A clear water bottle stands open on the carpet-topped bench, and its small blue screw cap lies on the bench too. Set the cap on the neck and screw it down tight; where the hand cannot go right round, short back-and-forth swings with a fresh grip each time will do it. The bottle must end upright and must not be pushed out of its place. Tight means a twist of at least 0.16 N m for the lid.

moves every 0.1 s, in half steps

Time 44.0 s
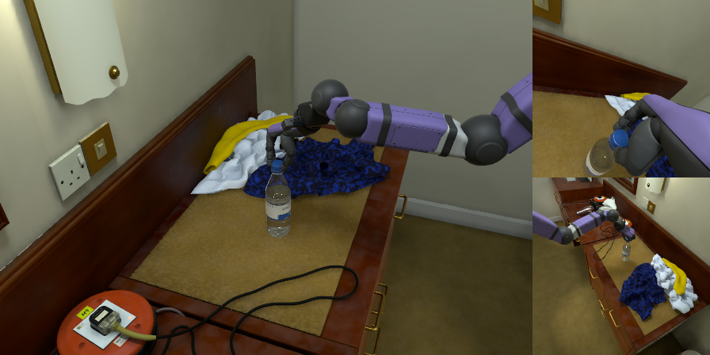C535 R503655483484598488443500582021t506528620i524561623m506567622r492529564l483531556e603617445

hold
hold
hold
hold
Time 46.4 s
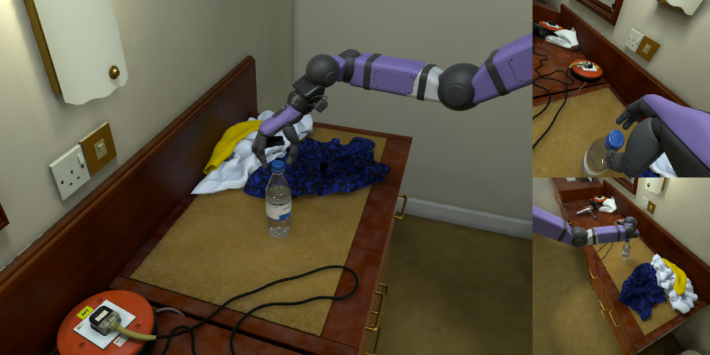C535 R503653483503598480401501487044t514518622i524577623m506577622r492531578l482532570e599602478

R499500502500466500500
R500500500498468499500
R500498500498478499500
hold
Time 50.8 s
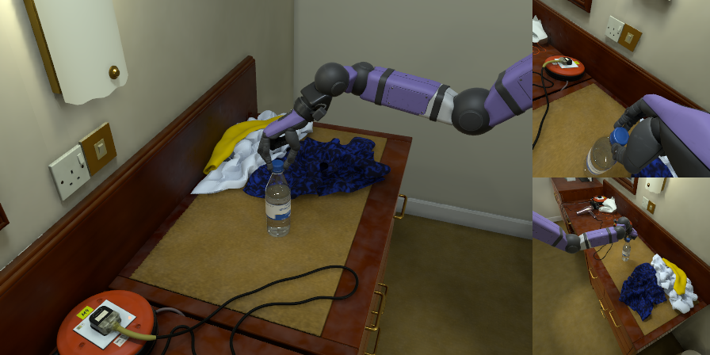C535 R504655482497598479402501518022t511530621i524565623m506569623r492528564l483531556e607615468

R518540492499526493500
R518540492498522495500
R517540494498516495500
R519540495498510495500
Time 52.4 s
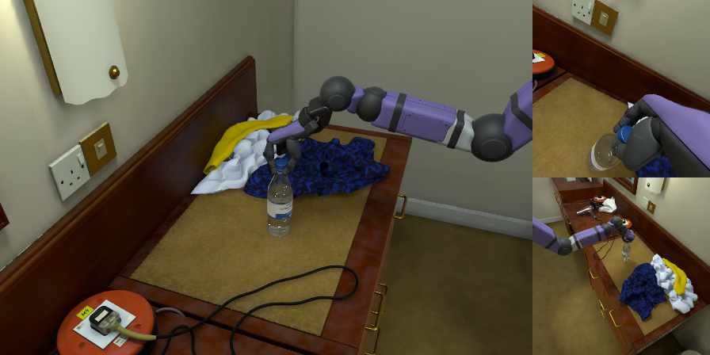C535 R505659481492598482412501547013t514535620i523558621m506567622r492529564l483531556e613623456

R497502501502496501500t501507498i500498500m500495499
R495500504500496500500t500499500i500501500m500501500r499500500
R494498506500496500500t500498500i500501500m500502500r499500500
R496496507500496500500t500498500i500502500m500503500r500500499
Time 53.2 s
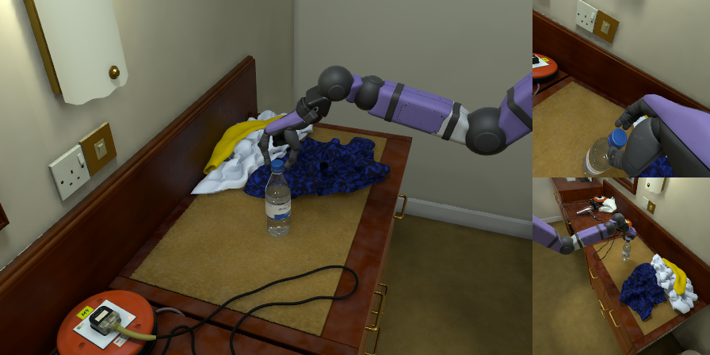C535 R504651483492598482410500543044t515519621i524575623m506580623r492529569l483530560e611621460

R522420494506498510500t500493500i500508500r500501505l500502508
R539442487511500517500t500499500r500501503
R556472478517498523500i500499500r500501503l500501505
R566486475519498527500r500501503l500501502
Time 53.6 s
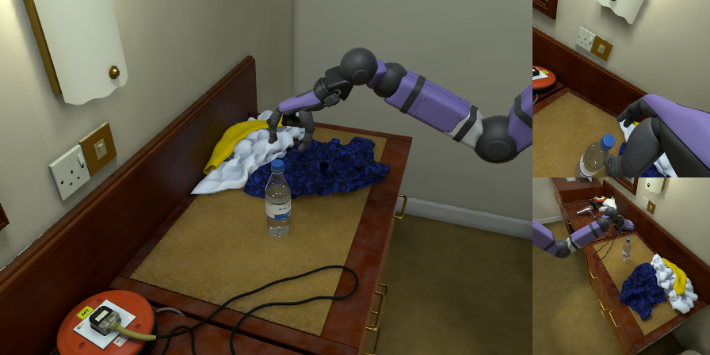C535 R511638480480597491410485541056t515512622i524583623m506583623r491531576l482532568e619627456

R566486479521498528500l500501502
R566488479521498528500l500501502
R566490479521500528500
R561490481519500527500
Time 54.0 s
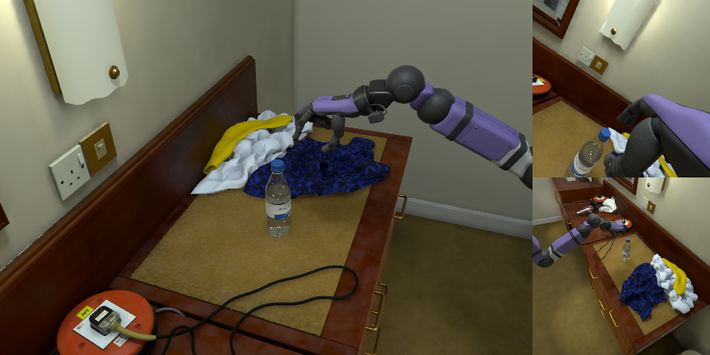C535 R525635477460591505415461536056t515512622i524583623m506583623r492531578l482532570e641636445

R554490484519500524500l500500501
R546490487516500520500
R536494488512500516500
R519498495507500508500
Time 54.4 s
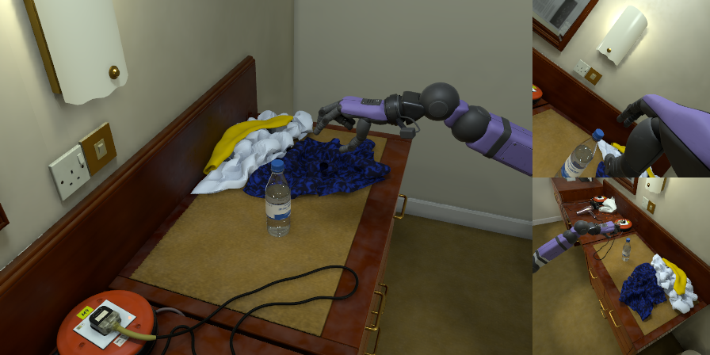C535 R534632474446583514423445530056t515512622i524583623m506583623r492531578l482532570e657638439

hold
hold
hold
hold
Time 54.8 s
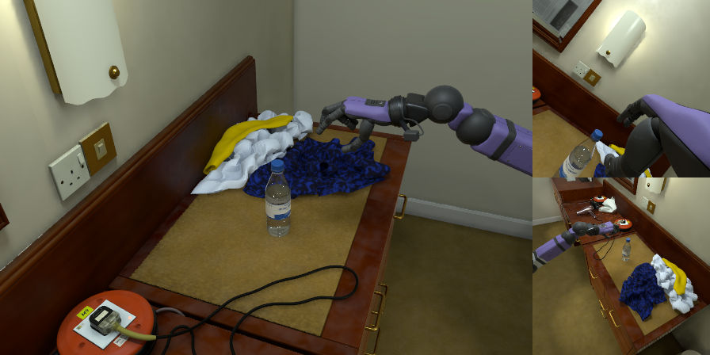C535 R535632474445582515423443530056t515512622i524583623m506583623r492531578l482532570e658639439

hold
hold
hold
hold
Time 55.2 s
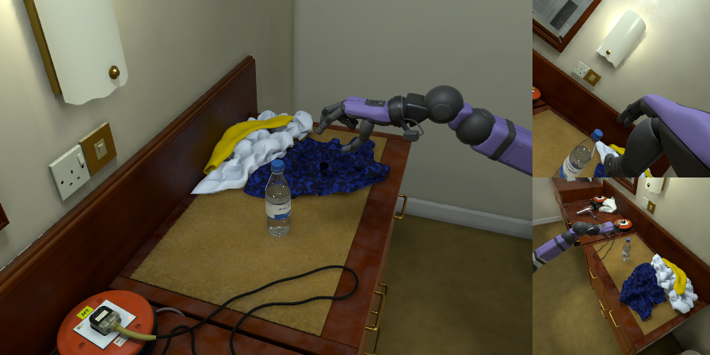C535 R535632474445582515423443530056t515512622i524583623m506583623r492531578l482532570e658639439

hold
hold
hold
hold
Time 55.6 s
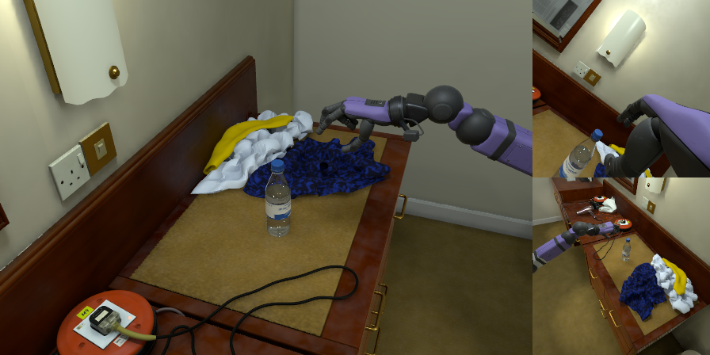C535 R535632474445582515423443530056t515512622i524583623m506583623r492531578l482532570e658639439

done
